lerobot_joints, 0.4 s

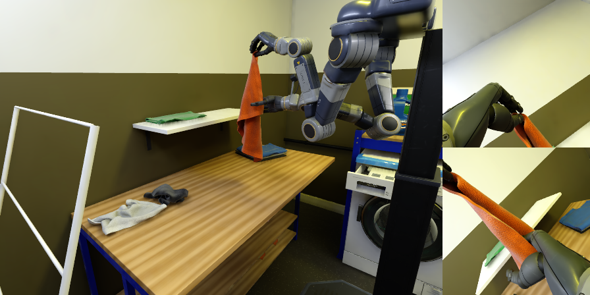R joints 68 -28 -104 100 -78 -33 133, 494 96 1248, 74 66 -14, 67 -74 0, 35, tips 15 22 124, 21 72 125, 4 72 125, -12 73 121, -28 75 110. L joints -41 34 20 131 -10 -61 -8, 500 55 1470, 87 -22 -44, -43 10 -90, 0, tips 14 -36 125, 21 -52 126, 4 -50 126, -13 -47 122, -28 -49 109. Torso joints 810. Base. Camera -107 998 1354, 64 -72 -28, -75 -66 -3
{"right_j1.pos": 68.0, "right_j2.pos": -27.8, "right_j3.pos": -104.4, "right_j4.pos": 100.4, "right_j5.pos": -78.3, "right_j6.pos": -33.3, "right_j7.pos": 133.4, "right_grip.pos": 37, "right_thumb_x.pos": 14.8, "right_thumb_y.pos": 21.7, "right_thumb_z.pos": 124.1, "right_index_x.pos": 21.1, "right_index_y.pos": 72.3, "right_index_z.pos": 125.0, "right_middle_x.pos": 3.6, "right_middle_y.pos": 71.8, "right_middle_z.pos": 125.0, "right_ring_x.pos": -12.4, "right_ring_y.pos": 72.8, "right_ring_z.pos": 121.4, "right_little_x.pos": -28.0, "right_little_y.pos": 75.0, "right_little_z.pos": 109.5, "left_j1.pos": -41.5, "left_j2.pos": 34.3, "left_j3.pos": 19.6, "left_j4.pos": 131.0, "left_j5.pos": -10.0, "left_j6.pos": -61.2, "left_j7.pos": -8.0, "left_grip.pos": 0, "left_thumb_x.pos": 13.9, "left_thumb_y.pos": -36.2, "left_thumb_z.pos": 124.9, "left_index_x.pos": 21.4, "left_index_y.pos": -52.1, "left_index_z.pos": 126.2, "left_middle_x.pos": 3.9, "left_middle_y.pos": -50.3, "left_middle_z.pos": 125.7, "left_ring_x.pos": -12.9, "left_ring_y.pos": -46.9, "left_ring_z.pos": 121.6, "left_little_x.pos": -28.0, "left_little_y.pos": -49.1, "left_little_z.pos": 108.7, "t1.pos": 810.4, "forward.pos": 0.0, "left.pos": 0.0, "turn_left.pos": 0.0}

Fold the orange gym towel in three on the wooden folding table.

{"right_j1.pos": 68.0, "right_j2.pos": -27.8, "right_j3.pos": -104.4, "right_j4.pos": 100.4, "right_j5.pos": -78.3, "right_j6.pos": -33.3, "right_j7.pos": 133.4, "right_grip.pos": 38, "right_thumb_x.pos": 14.9, "right_thumb_y.pos": 21.4, "right_thumb_z.pos": 124.2, "right_index_x.pos": 21.1, "right_index_y.pos": 72.4, "right_index_z.pos": 125.0, "right_middle_x.pos": 3.7, "right_middle_y.pos": 71.9, "right_middle_z.pos": 124.9, "right_ring_x.pos": -12.4, "right_ring_y.pos": 72.7, "right_ring_z.pos": 121.4, "right_little_x.pos": -27.9, "right_little_y.pos": 74.9, "right_little_z.pos": 109.5, "left_j1.pos": -41.5, "left_j2.pos": 34.2, "left_j3.pos": 19.6, "left_j4.pos": 131.0, "left_j5.pos": -10.0, "left_j6.pos": -61.1, "left_j7.pos": -7.9, "left_grip.pos": 0, "left_thumb_x.pos": 18.8, "left_thumb_y.pos": -67.6, "left_thumb_z.pos": 110.6, "left_index_x.pos": 19.0, "left_index_y.pos": -31.3, "left_index_z.pos": 116.7, "left_middle_x.pos": 4.7, "left_middle_y.pos": -41.3, "left_middle_z.pos": 120.7, "left_ring_x.pos": -12.9, "left_ring_y.pos": -46.9, "left_ring_z.pos": 121.6, "left_little_x.pos": -27.9, "left_little_y.pos": -49.1, "left_little_z.pos": 108.7, "t1.pos": 810.4, "forward.pos": 0.0, "left.pos": 0.0, "turn_left.pos": 0.0}
